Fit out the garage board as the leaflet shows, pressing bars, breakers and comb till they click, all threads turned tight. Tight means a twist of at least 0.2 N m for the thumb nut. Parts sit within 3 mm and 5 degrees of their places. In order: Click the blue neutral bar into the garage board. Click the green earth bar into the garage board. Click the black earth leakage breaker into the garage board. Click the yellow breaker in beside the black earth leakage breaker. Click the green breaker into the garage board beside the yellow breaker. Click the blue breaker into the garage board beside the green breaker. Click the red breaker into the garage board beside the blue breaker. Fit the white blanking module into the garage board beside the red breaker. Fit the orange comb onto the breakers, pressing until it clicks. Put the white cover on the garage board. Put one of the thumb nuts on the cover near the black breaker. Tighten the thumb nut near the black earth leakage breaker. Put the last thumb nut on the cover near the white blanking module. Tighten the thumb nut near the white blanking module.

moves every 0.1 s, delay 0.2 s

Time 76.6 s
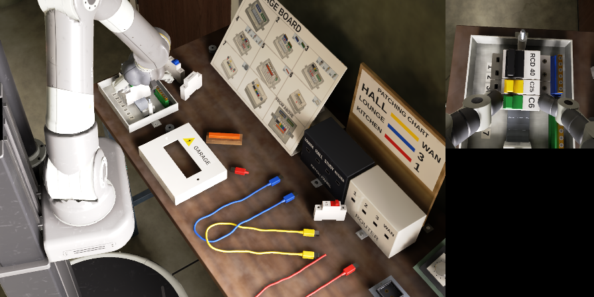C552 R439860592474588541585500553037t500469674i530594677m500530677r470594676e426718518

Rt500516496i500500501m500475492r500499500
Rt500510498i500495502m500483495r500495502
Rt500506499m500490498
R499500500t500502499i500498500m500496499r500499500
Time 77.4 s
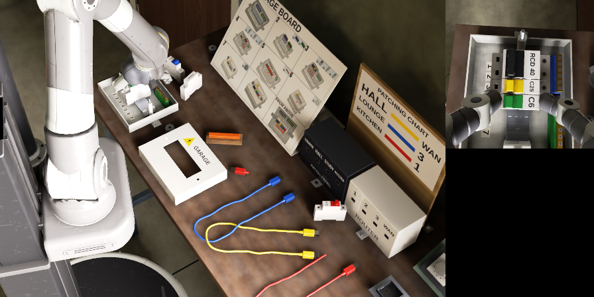C552 R440860592476588540585499553041t500467675i530587679m500531678r470587679e426717517

R500494500t500488501i500516492m500510500r500516492
R500485500t500490501i500524487r500517491
R500480499t500493501m500507500r500517491
R500486499t500498500i500516489m500502500r500516490
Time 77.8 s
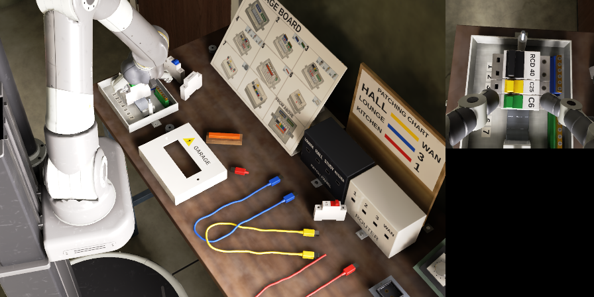C552 R439859592475588540585499553049t500463675i530593677m500535678r470593677e426717516

Ri500512491r500515489
R500500501i500510492r500514489
Ri500507494
R500499500t500496500m500504500r500506496
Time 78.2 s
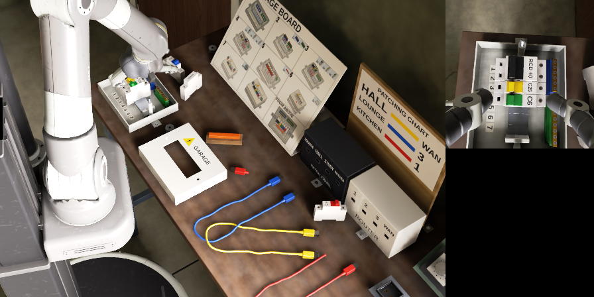C552 R439853592475588541585499553062t500456676i530615665m500542678r470612667e425714511

R501496501500499500500t500495500
R502492502500496500500i500503497m500504500
R506490506499488499500
R512490511498480499500
